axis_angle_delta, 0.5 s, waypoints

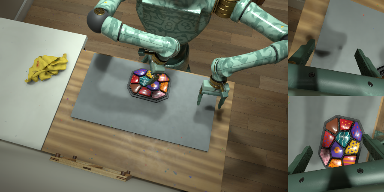R 439 -34 193, 18 -38 -91, -91 -42 -1, 110. L 499 287 140, 50 5 -87, 11 -99 0, 88. Base. Camera 849 97 1097, -30 -12 -95, -28 96 -3

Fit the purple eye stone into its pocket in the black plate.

done
